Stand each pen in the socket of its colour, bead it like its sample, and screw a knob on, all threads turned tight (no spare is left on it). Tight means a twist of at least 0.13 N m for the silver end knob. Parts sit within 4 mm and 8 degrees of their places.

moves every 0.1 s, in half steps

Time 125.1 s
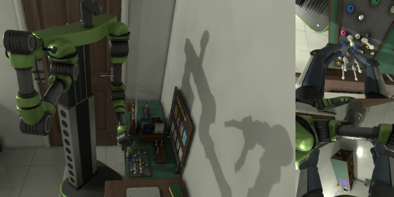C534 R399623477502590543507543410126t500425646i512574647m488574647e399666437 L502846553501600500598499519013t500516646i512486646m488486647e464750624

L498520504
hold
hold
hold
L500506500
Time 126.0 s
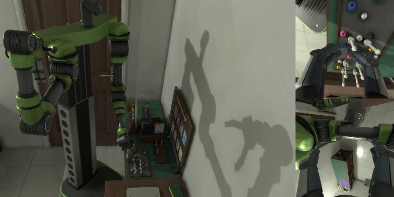C534 R399623477502590543507543410126t500425646i512574647m488574647e399666437 L502850553501600500598498519013t500516646i512486646m488486647e464750621

L499526502
L499526502
L499524502
L499518502
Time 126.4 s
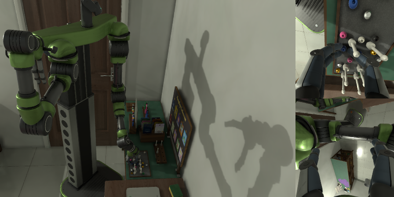C534 R399623477502590543507543410126t500425646i512574647m488574647e399666437 L502855553501600500598499519013t500516646i512486646m488486647e465750618

hold
hold
hold
hold
Lt500494500i500505500m500505500
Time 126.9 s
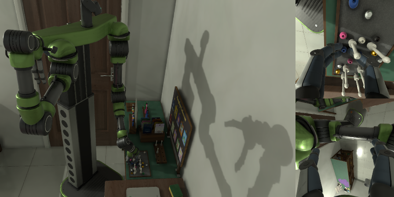C534 R399623477502590543507543410126t500425646i512574647m488574647e399666437 L502855553502600500598498519013t500516646i512486646m488486647e465749617

hold
Li500505500m500506500
L498502504500500500500t500493499i500505500m500505500
L497502503t500497499i500505500m500506500
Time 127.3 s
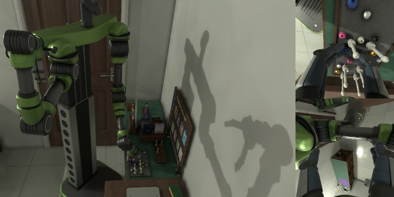C534 R399623477502590543507543410126t500425646i512574647m488574647e399666437 L502855553502600500598498519005t500513647i512491647m488491647e465749617

Lt500495498i500501499m500502499
L497494503
L498480504m500500499
L499464502
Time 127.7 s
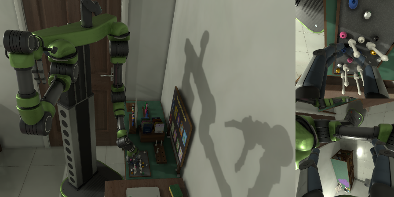C534 R399623477502590543507543410126t500425646i512574647m488574647e399666437 L502854553502600500598498519005t500512646i512490647m488490647e465750618

L501452503
L499438502
L499420502
L501404509
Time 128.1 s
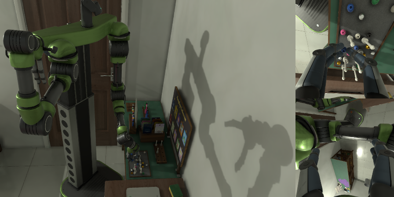C534 R399623477502590543507543410126t500425646i512574647m488574647e399666437 L502844553502600500598498519005t500512646i512490647m488490647e464750623

L503392519502496501500
L507392551506490502500t500498499i500503499m500503498
L515398591511482505500
L525406628515474506500
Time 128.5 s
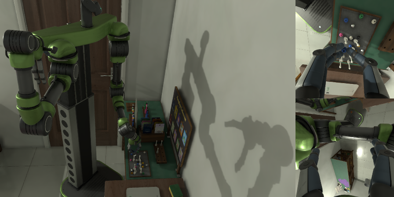C534 R399623477502590543507543410126t500425646i512574647m488574647e399666437 L503827561500600503597499524005t500512646i512490647m488490646e461749633

L536412650518466510500
L541418657517458512500
L546420661516452513500
L545424663513448514500
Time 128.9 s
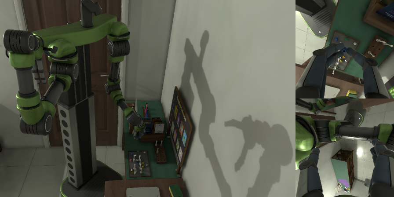C534 R399623478502590543507543410126t500425646i512574647m488574647e399666437 L510814585492599511589502545005t500512646i512490647m488490646e452747642

L544428667513446516500
L542436670508446517500
L541444674506446516500
L541454679503448514500
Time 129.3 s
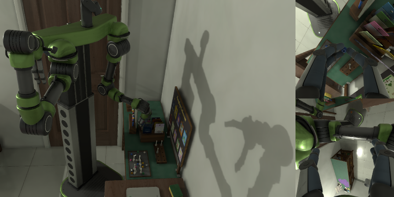C534 R399623477502590543507543410126t500425646i512574647m488574647e399666437 L516804611480597510572508569005t500512646i512490647m488490646e441746638

L539468682499450513500
L540482685497458507500
L542496686495464502500
L539508687495474496500
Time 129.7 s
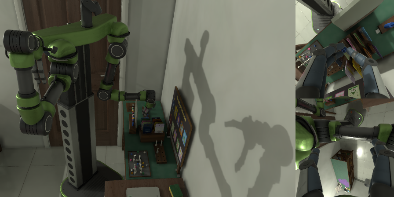C534 R399623477502590543507543410126t500425646i512574647m488574647e399666437 L522800634474597502556513582005t500512646i512490647m488490646e441747624

L538518686496480489500
L533524686499486482500
L527530686502490475500
L519534684504492469500
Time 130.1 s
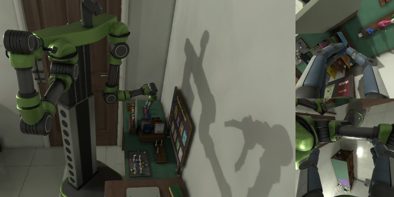C534 R399623477502590543507543410126t500425646i512574647m488574647e399666437 L529804666483599497549511587005t500512646i512490647m488490646e450748617

L510536680507492464500
L504538658510492467500
L502540623508494475500
L503536580506496485500
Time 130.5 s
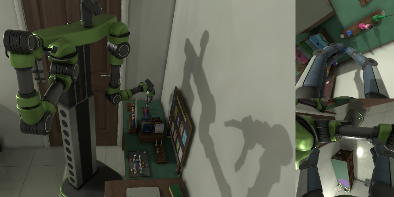C534 R399623478502590543507543410126t500425646i512574647m488574647e399666437 L530810689499600500547501588005t500512646i512490647m488490646e457749616

L503524545
hold
hold
hold
hold
